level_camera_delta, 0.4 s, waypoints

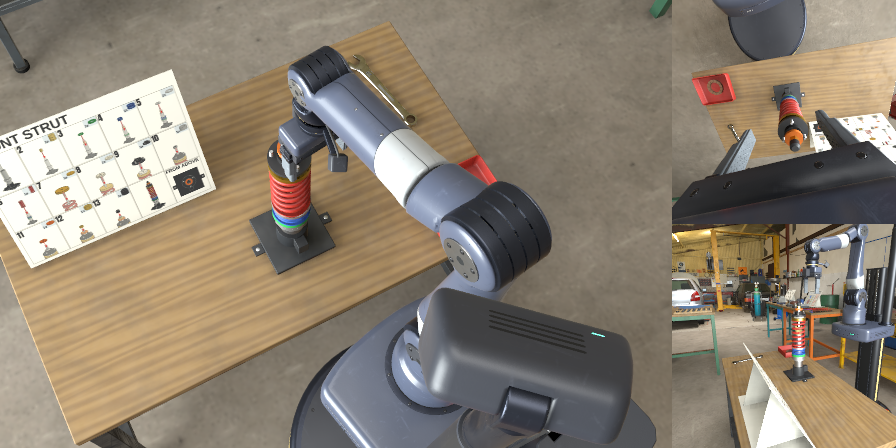R 11 1105 588, -1 100 1, -81 0 -59, 89. Base. Camera 1584, 3 92 39, 100 -4 0

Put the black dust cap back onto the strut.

R536474452499500500521 B500500500
